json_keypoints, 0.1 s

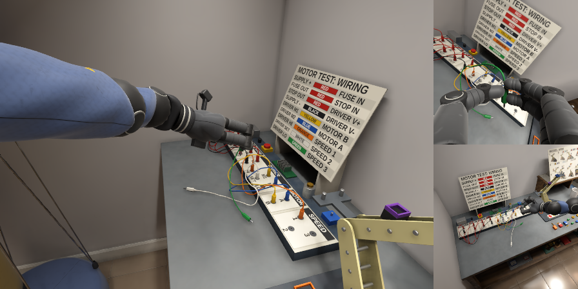R 812 -377 265, 86 11 -50, 32 -88 36, 0, tips 0 -14 159, 15 6 161, -15 12 161. Base. Camera 543 -840 538, 34 81 -47, 92 -39 0
{"arm": {"points": [708.4, -389.9, 324.9, 808.4, -368.3, 261.3, 814.8, -385.8, 268.6], "thumb": [0.0, -13.7, 159.3], "index": [15.2, 5.9, 161.3], "middle": [-15.2, 11.7, 160.8]}, "base": [0.0, 0.0, 0.000]}

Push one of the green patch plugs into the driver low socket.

{"arm": {"points": [745.5, -369.9, 264.8, 856.0, -348.2, 222.0, 859.9, -367.0, 227.4], "thumb": [0.0, 2.7, 148.7], "index": [15.2, -9.1, 152.3], "middle": [-15.2, -2.3, 152.8]}, "base": [-0.1, 0.0, 0.000]}
